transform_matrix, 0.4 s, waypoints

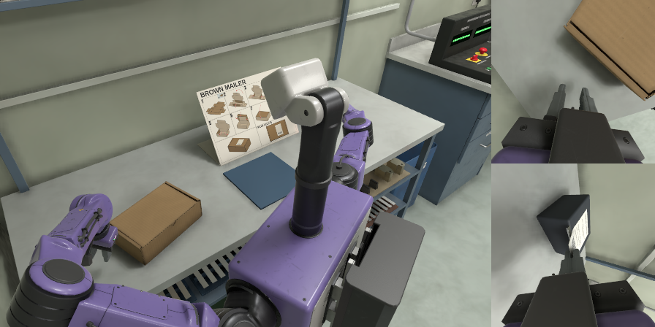R 440 -933 89, 63 -62 -46, 47 -17 87, 3. L 556 194 73, 26 -1 -97, -86 -45 -22, 30. Base. Camera -124 469 856, 45 -65 -61, -83 -56 -1
right matrix: 0.619 0.469 0.630 0.440 0.763 -0.171 -0.623 -0.933 -0.185 0.867 -0.464 0.089; gripper: 0.003
left matrix: 0.436 -0.862 0.258 0.556 -0.891 -0.454 -0.014 0.194 0.130 -0.224 -0.966 0.073; gripper: 0.030
base: 0.000 0.000 0.000

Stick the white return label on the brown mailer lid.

right matrix: 0.620 0.475 0.624 0.443 0.763 -0.178 -0.622 -0.934 -0.185 0.862 -0.473 0.093; gripper: 0.000
left matrix: 0.436 -0.862 0.258 0.556 -0.891 -0.454 -0.014 0.193 0.129 -0.224 -0.966 0.072
base: 0.000 0.000 0.001
